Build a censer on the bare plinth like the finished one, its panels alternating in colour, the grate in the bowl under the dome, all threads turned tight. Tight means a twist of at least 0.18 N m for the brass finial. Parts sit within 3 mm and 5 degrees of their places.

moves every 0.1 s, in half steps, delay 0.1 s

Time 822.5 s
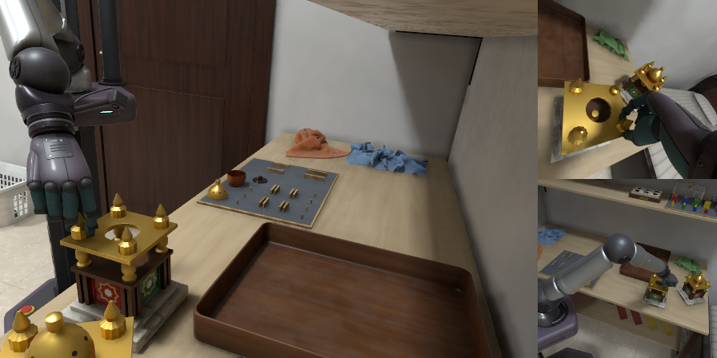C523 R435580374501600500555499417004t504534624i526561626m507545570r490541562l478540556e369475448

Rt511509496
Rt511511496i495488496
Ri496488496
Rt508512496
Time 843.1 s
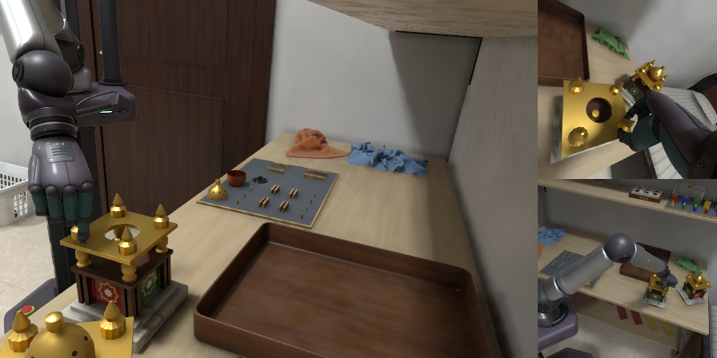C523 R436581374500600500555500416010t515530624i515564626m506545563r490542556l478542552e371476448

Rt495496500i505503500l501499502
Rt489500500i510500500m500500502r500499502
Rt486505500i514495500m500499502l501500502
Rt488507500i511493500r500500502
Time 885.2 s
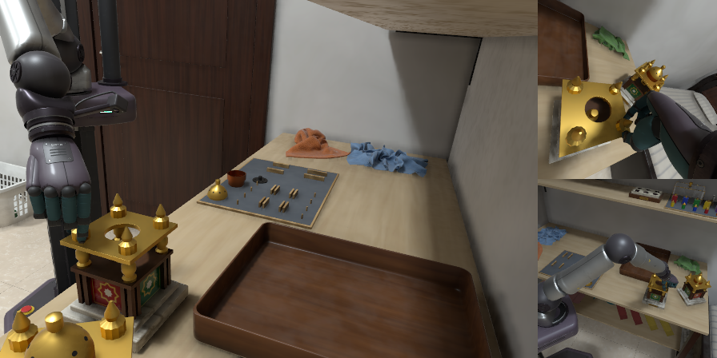C523 R435582374500600500555500416007t507532623i516563625m507544571r490540564l478540556e370476448

Rt508493501i499505500
hold
hold
hold
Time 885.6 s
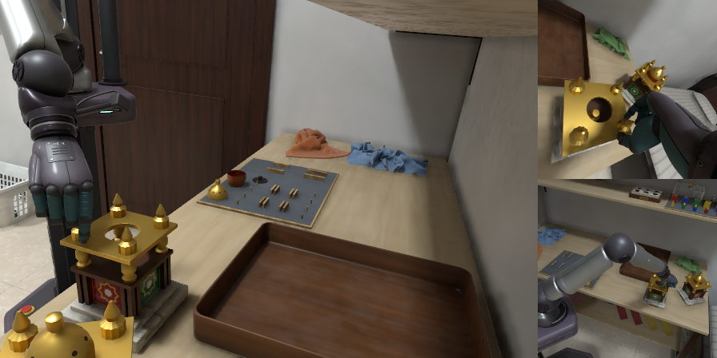C523 R436581374500600500555500416016t515525624i515568625m507544571r490540564l478540556e370476448

hold
Rm500500501
Rt500500501m499500502r500500502l500500502
Ri500501501
Rt500504500i500496500m500500503l501499503
Rt500505500
Rt500505500i500494500
Rt500504500i500495500
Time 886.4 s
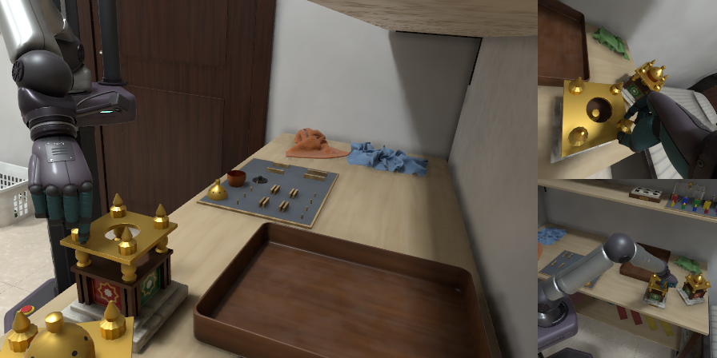C523 R436581374500600500555500416012t515528624i515566625m506544574r490540566l479539559e370476448

Rt500501499i500498499
Rt501505498i501494498m500500499r500500499l500500499
Rt501510497i501491497m500500497r500500497l500500497
Rt501511497i501490497
Ri502490497m500500497r500500497l501500497
Rm500500497r500500497l501500497
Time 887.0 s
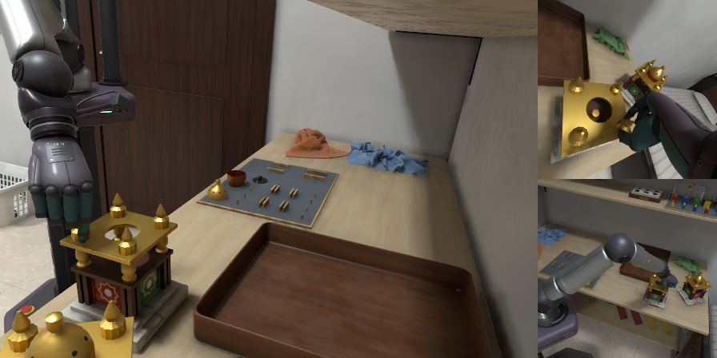C523 R436582374500600500555500416009t515530624i515564625m507544572r490540563l479539557e370476448

Rm500500497
Ri501490497m500500497r500500497l500500498
Rm500500497r500500497l500500498
hold
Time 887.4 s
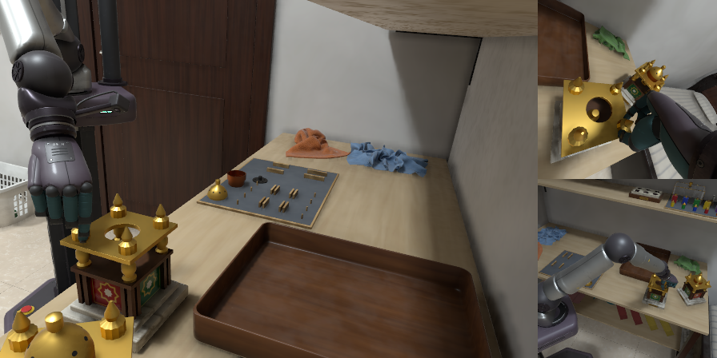C523 R436582374500600500555500416009t515530624i516564625m507544568r491540560l479539554e371476448

Rm500500497r499501498l500501498
hold
Rm500500497r499501499
hold
Rm500501498r500501499l500501499
hold
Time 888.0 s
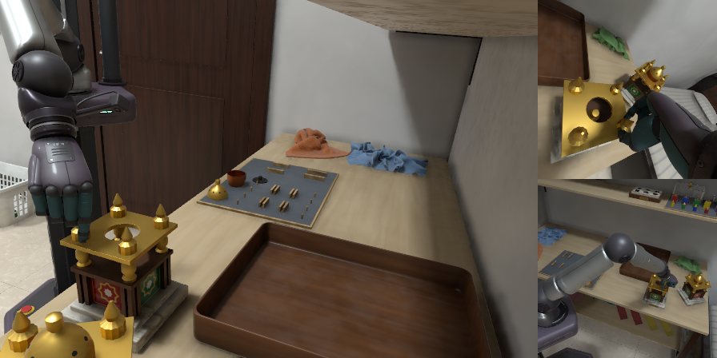C523 R436582374500600500555500416010t515530624i516564625m507545563r490541557l478541551e370476448

hold
Rr500502499
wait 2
Rm500500501r500499501l500500501
Rt500499500i500501500m500500502r500499502
Rt499495500i500505500m500500503r500499503l500499502
Rt495496500i504504500l501499502
Rt490500500i510500500m500500502r500500502l501499502
Rt486505500i514495500m500500502
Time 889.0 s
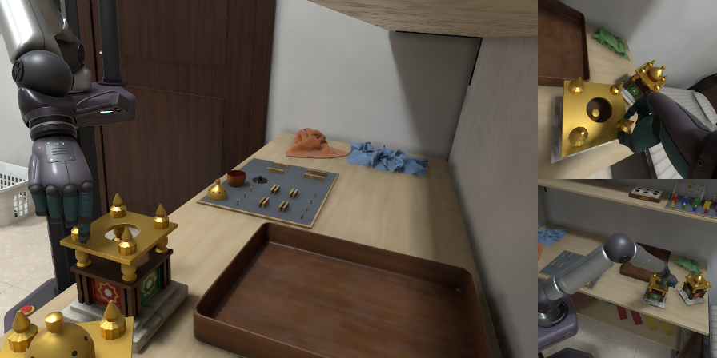C523 R436581374500600500555500416015t512526624i518568625m507545566r490541559l479540553e370476448

Rt488507500i512493500r500500502l500500501
Rt495508500i505492500m500500502l500500501
Rt504511499i498490498l500500501
Rt509513498i493487496
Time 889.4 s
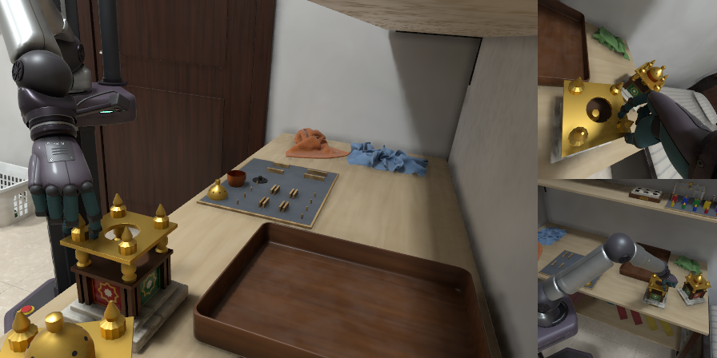C523 R436581374500600500555500416006t499532624i531561625m507545567r490541561l478540555e370476448

Rt511508499i494491497r500499501
Rl501500501
Rt511506499i495492497m500500501
Rt511507498i494492496
Rt512507498i493492496
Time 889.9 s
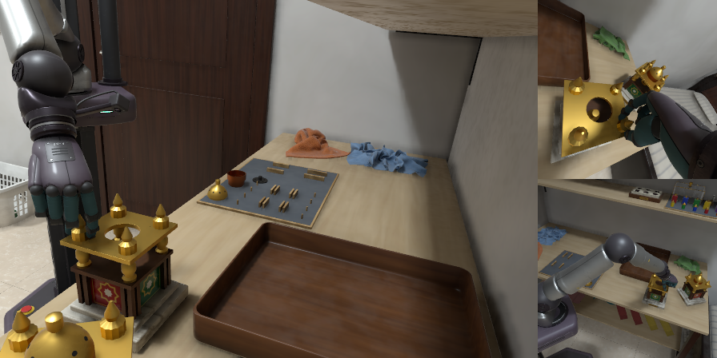C523 R436581374500600500555500416001t502536623i526558625m507545569r490540562l479540556e370476448

Rt514508497i493492496
Rt516508498i494492497
Rt517509498i494492497
Rt518510498
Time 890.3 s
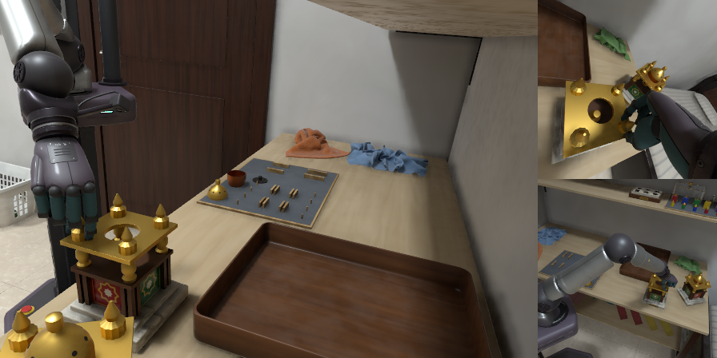C523 R436582375500600500555500417004t501534622i521560625m507545569r490540562l479540556e370476448

Rt515497501i495504500r500500501
Rt515495501i497505500
Rt511493501i499506500
Rt503496500i502504500
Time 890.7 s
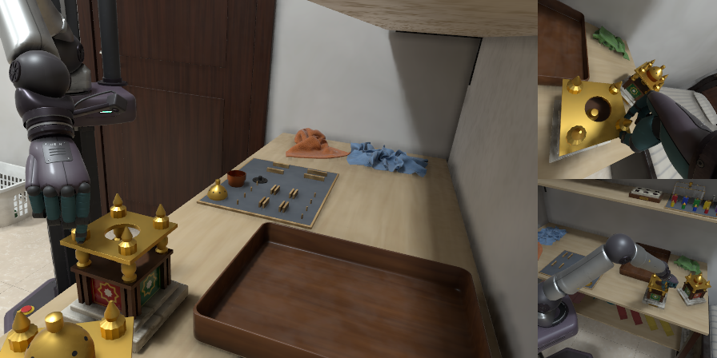C523 R435581374500600500555500416013t516528624i515566625m507545569r490540563l479540556e370476448

Rt492499500i507501500
Rt486503500i513496500
Rt485507500i514493500
Rt491508500i509492500
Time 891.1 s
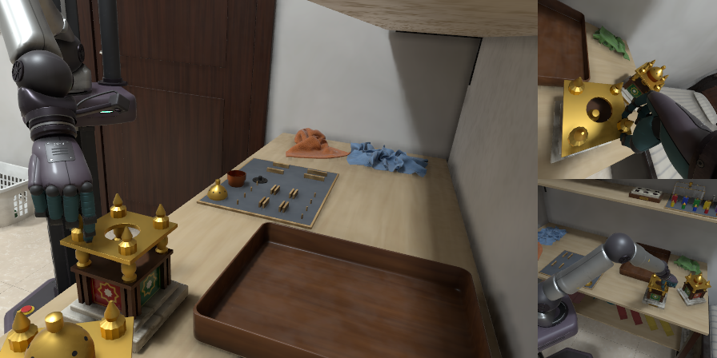C523 R436581374500600500555500416012t503528624i527565625m507545569r490540563l479540556e370476448

Rt500510500i501491499
Rt507512499i494488497
Rt510512498i493488496
Rt510507499i494492497
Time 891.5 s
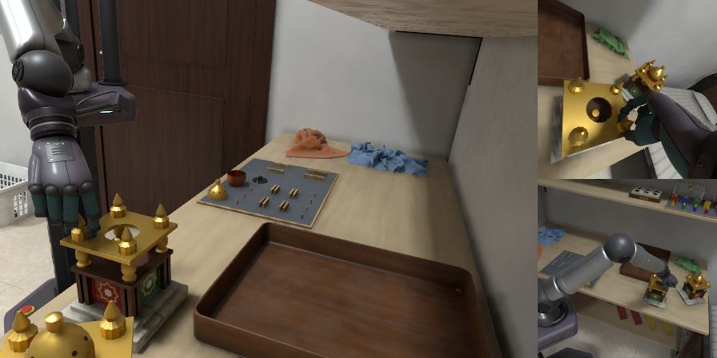C523 R436581374500600500555500416000t502536624i528558625m507545569r490540563l479540556e370476448

Rt510507499
Rt511507499i495492497
Rt512508498i494492497
Rt514508497i494492496
Rt515508497i494492496
Rt516509497i495491496
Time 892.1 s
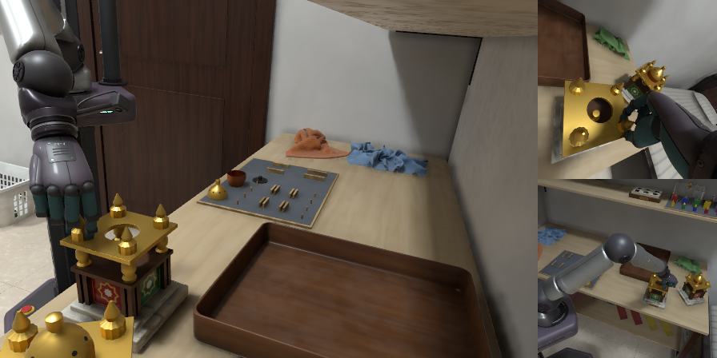C523 R436582375500600500555500416004t503534623i523560625m507545569r490540563l479540556e370476448

Rt516510497i495491496
hold
Rt514508499i498493498
Rt514500500i498500499
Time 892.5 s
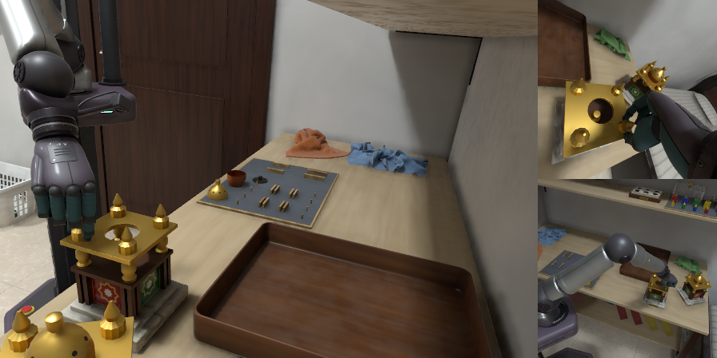C523 R436582375500600500555500417007t503532622i518562625m507545569r490540563l479540556e370476448

Rt509493501i499506501
hold
Rt504496500i499504500
Rt500498500
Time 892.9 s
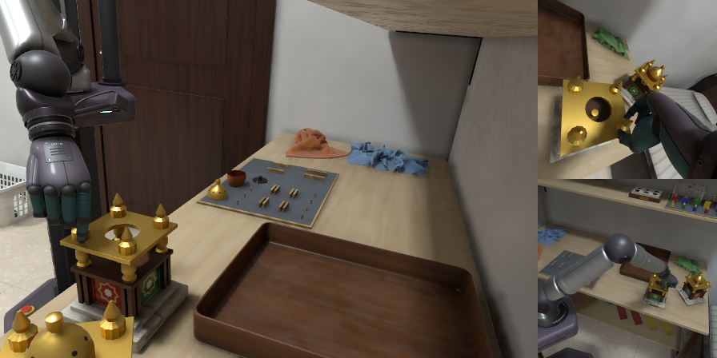C523 R435581374500600500555500416014t516527624i515567625m507545569r490540563l479540556e370476448

Rt498499500i500501500
Rt500501500
Rt500500501m500500502r500500501
Rt500500501i500499500m499499504r500500502l500499502
Rl500499503
R498492502t499498500i500502500m499499503r500500502
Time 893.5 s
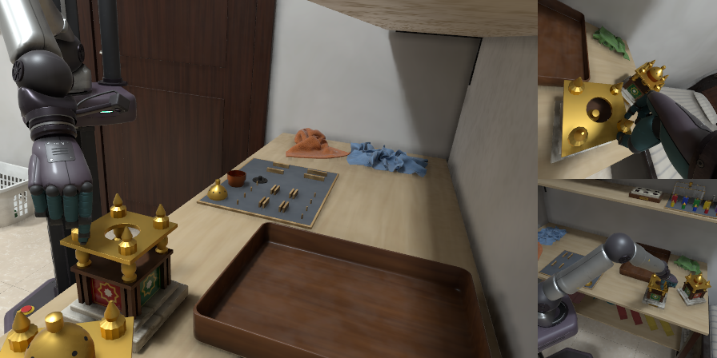C523 R436581374500600500555500416017t516525624i515569625m506544572r490540564l479539557e370476448

R498476502i500502500l500500502
R500456502t500497500i500503500
R504442499m500500501
R518444495500494500500t500498500
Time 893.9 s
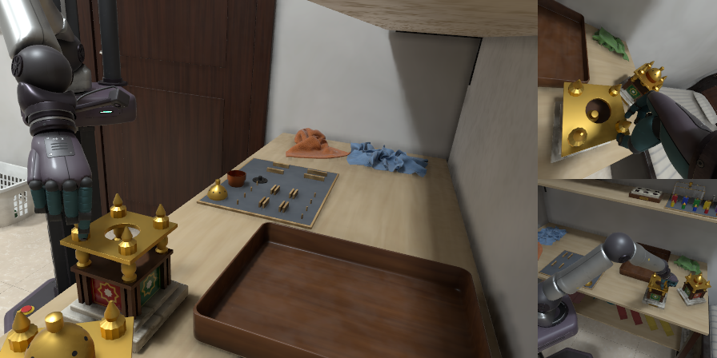C523 R436577374500600500555500416020t515523624i515571625m506544574r490540566l479539560e369474449

R542460486500484500500
R570476478500472500500
R589490471500464500500
R589498471500464500500
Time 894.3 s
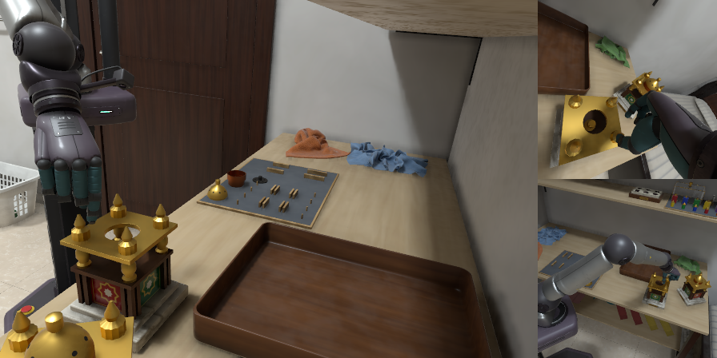C523 R441571373500600500560500420022t515521624i515572625m506544574r490540566l479539560e367476447

R572510478500472500500
R548520485498480498500
R525532492
R510536497
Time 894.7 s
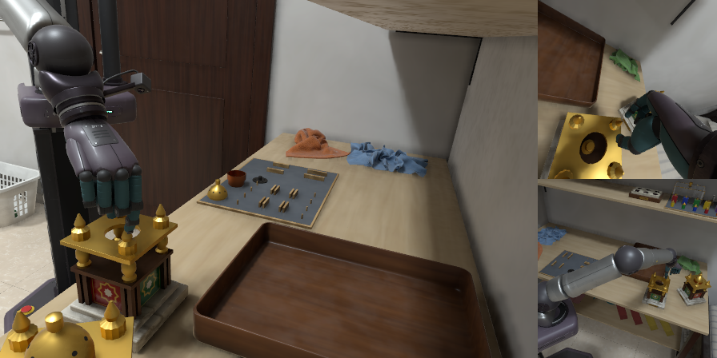C523 R455573368499600500574500433022t515521624i515572625m506544574r490540566l479539560e371489438

R500536500
R498532502500500500500e503520490
R498528502e501520490
R500520502
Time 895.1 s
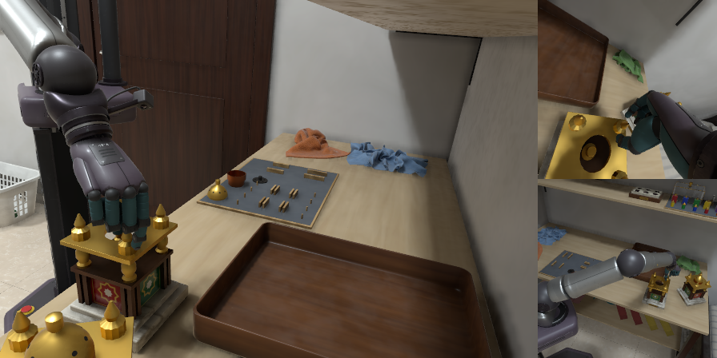C523 R456579368500600500575500434022t515521624i515572625m506544574r490540566l479539560e371492437

R498512500
hold
hold
Rt500503500i500498500
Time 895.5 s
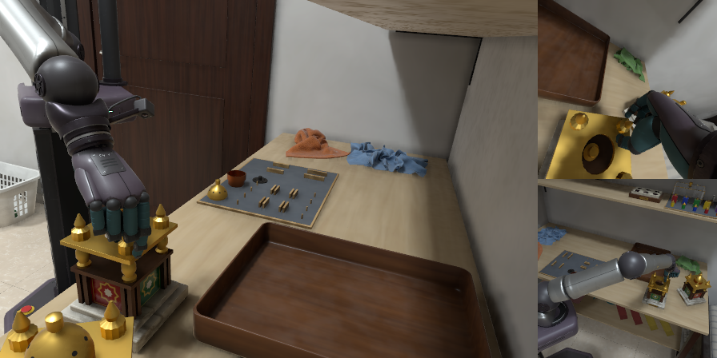C523 R456581368500600500575500434022t515521624i515572625m506544574r490540566l479539560e371494436

Rt500507499i500493499m500500498r500500499l500500499
Rt500502500i500498500m501500500r499500500l501500500
Rt500506499i500494499m500500499r500500499l500500499
Rt500498500i500501500m500500501r500500501l500500501
hold
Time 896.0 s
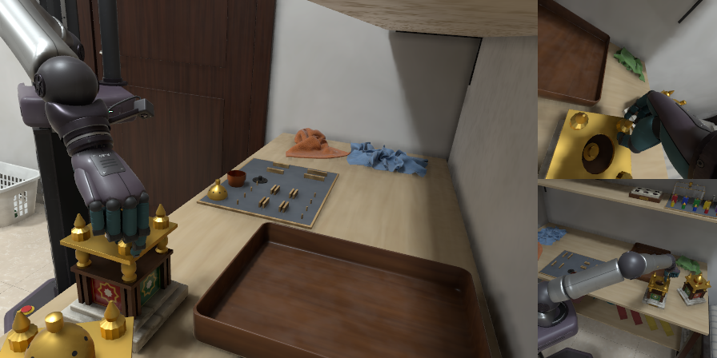C523 R456581368500600500575500434014t515527624i515567625m506544574r490540565l479539559e371494436

hold
hold
Rt500503500i499498500
Rt500504500i499497500
Ri500497500
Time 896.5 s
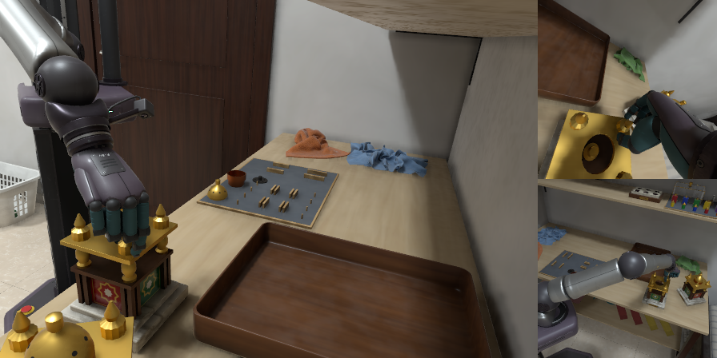C523 R456581368500600500575500434014t515526624i515568625m506544574r490540566l479539560e371494436

Rt500503500i500496500
Rt500503500i500496500
Rt500503500i500496500
Rt500499500i500499500
Rt500504499i501496499m500500499r500500499l500500499
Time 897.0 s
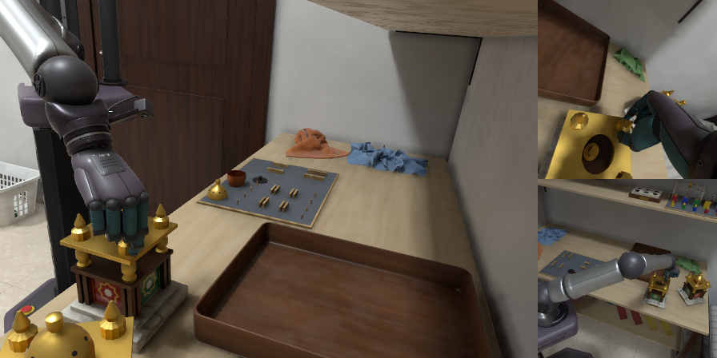C523 R456581368500600500575500434011t515528624i515564625m506544574r490540566l478539560e371494436

Rt500508498i501492498m500500497r500500497l501500497
Rt501511497i502490497
Rm500500497r500500497
Rt501511497i502489497m500500497r500500497l501500497
Rm500500497
Rm500500497r500500497
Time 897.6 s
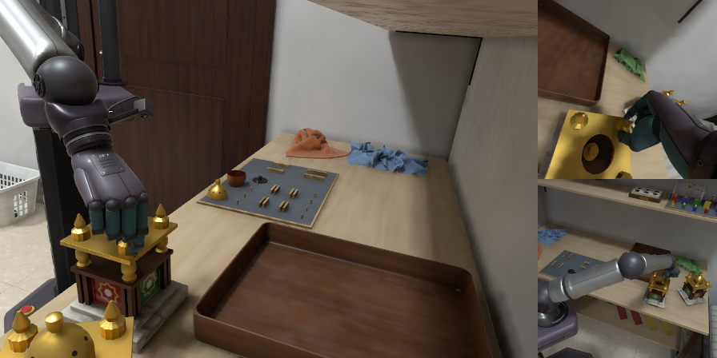C523 R456581368500600500575500434009t516529624i516563625m506544569r490540561l479539555e371494436

Rm500500497r500500497l500500498
hold
Rm500500497r500501497l500500498
hold
Rm500500497l500501498
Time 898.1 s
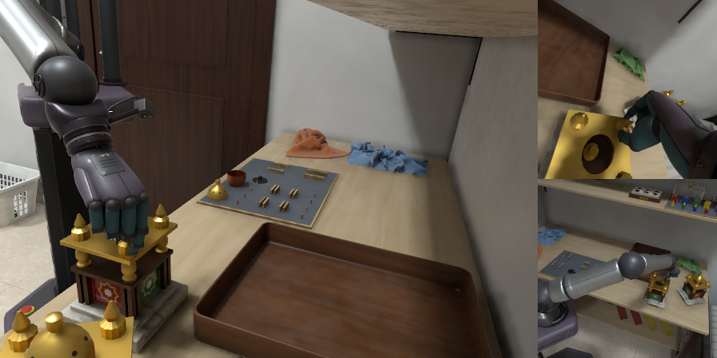C523 R456581368500600500575500434009t516529624i516563625m506544566r491540558l479539553e371493436

hold
Rm500501498r499501499
hold
Rr499501499l500501499
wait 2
Rt501508498i501492498m500500501r500500501l500499501
Rt500497500i500503500m500500502r500499502l500499502
Rt499495500i501505500m500500503r500499503
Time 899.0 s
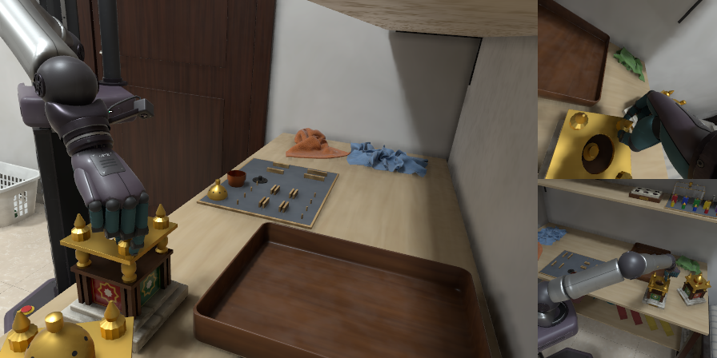C523 R456581368500600500575500434010t516529624i516563625m506545563r490542556l478541551e371493436

Rt494497500i505503500l501500502
Rt489501500i511499500m500500502r500500502l501500502
Rt486506500i514494500m500499502r500500502
Rt489508500i510493500l501500502
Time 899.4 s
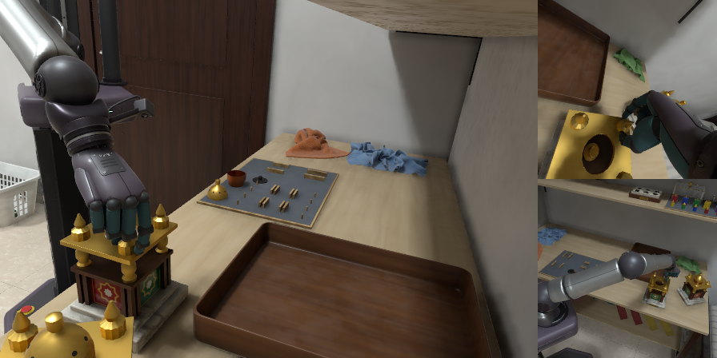C523 R456581368500600500575500434012t505527624i527565625m506545566r490541560l478540554e371494436

Rt496509500i503492499m500500502r500500502
Rt505511499i496489498
Rt510512498i493487496
Rt511508499i494491497m500500501
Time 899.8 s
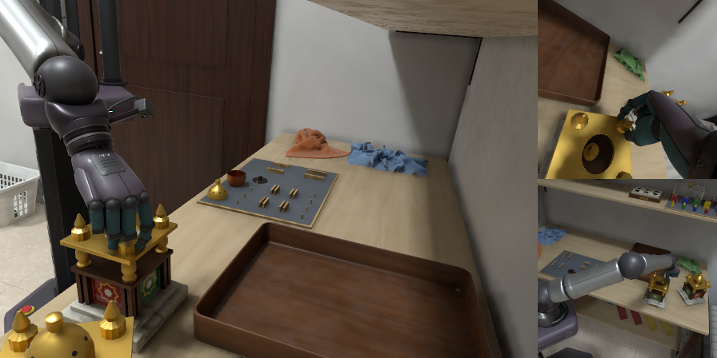C523 R456581368500600500575500434001t502535624i529557625m506544568r490541562l479540555e371494436

Rt511507499
Ri494492497l500499501
Rt512507498i494492496
Rt513508497i493492496
Rt514508497r500500501
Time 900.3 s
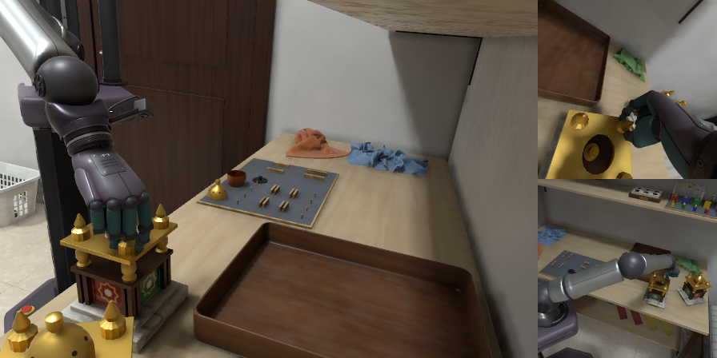C523 R456581368500600500575500434003t503533623i524559625m506544569r490541562l479539556e371494436

Rt515509497i494491496
R496498501i495490496
Rt516511497
Rt513498501i496503500m500500501
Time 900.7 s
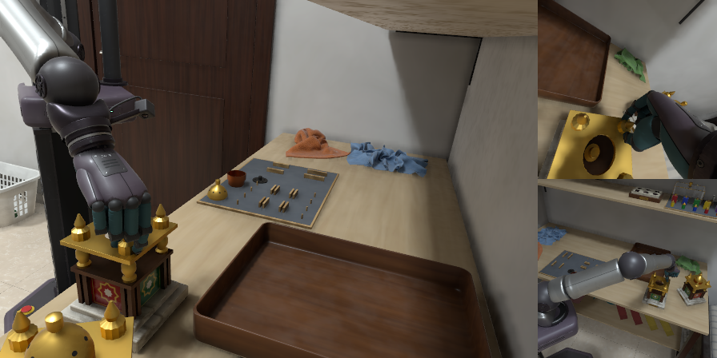C523 R456582368500600500575500434006t504531623i518561625m506544569r490541563l479539557e371494436

Rt513495501i497506500
Rt512495501i498506500
Rt501497500i502503500
Rt491500500i509500500
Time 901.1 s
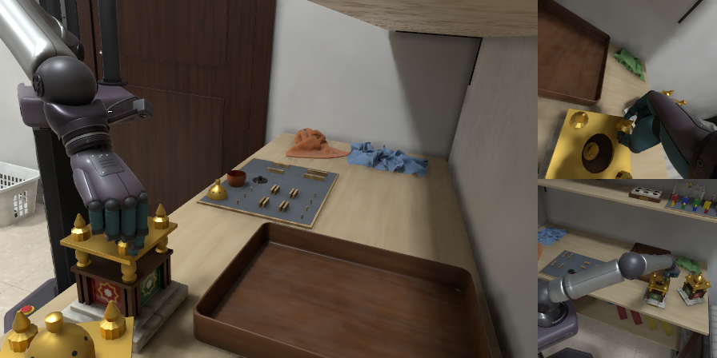C523 R455581368500600500575500434015t516526624i516567625m506544570r490541563l479539557e371494436

Rt485504500i514496500
Rt486507500i514493500
Rt492508500i507492500
Rt502510500i499490499
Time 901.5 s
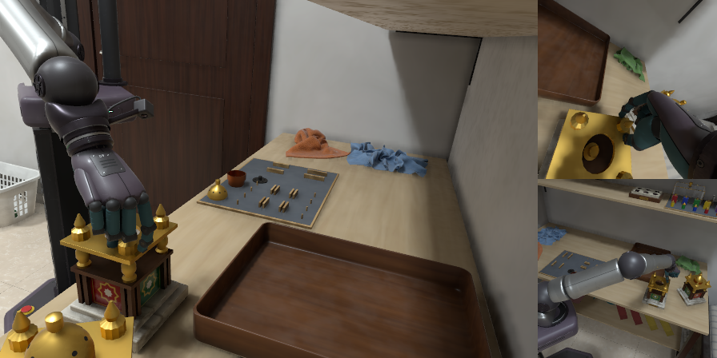C523 R456581368500600500575500434009t501530624i531563625m506544570r490541563l479539557e371494436

Rt508512499i493487497
Rt510512498i493488496
Rt510507499i494491497
Rt511507499
Rt511507498i494492496
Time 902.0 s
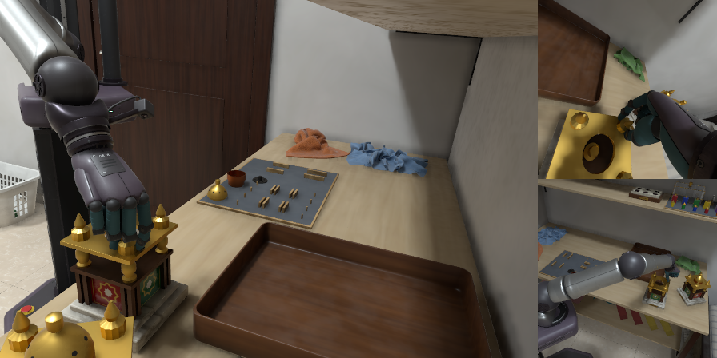C523 R456581368500600500575500434002t503535624i527558626m506544570r490541563l479539557e371493436

Rt513508498i494492496
Rt513508497i493492496
Rt514509497i493491496
Rt515510497
Rt516511497i496490496
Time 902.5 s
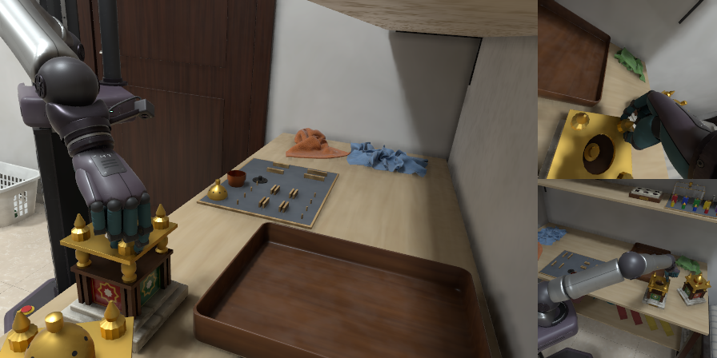C523 R456582368500600500575500434005t504533623i521560625m506544570r490541563l479539557e371494436

hold
Rt513507499i498494498
Rt512498500i497502499
Rt512494501i497506500
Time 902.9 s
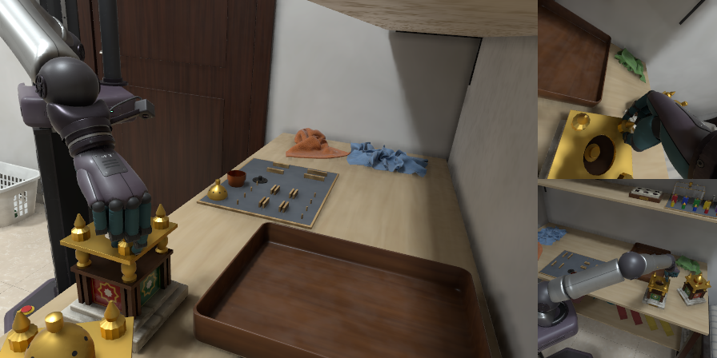C523 R456582368500600500576500434008t505530623i517562625m506544570r490541563l479539557e371494436

hold
hold
Rt500498500i501502500
Rt499499500i501501500
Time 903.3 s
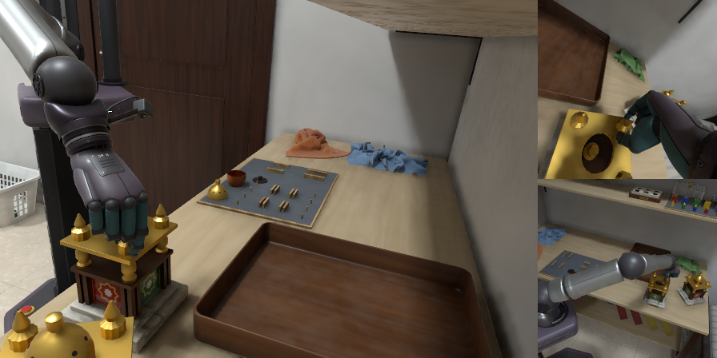C523 R456581368500600500575500434016t516525624i515568625m506544570r490541563l479539557e371494436

Rt500501500i499500500
Rt499501500i499500500m500500502r500500501l500500501
Ri499501500m500499504r500499503l500500502
hold
R498488502t499498500i500502500m500500502r500500502l501500502
R498472502m500500501r500500501
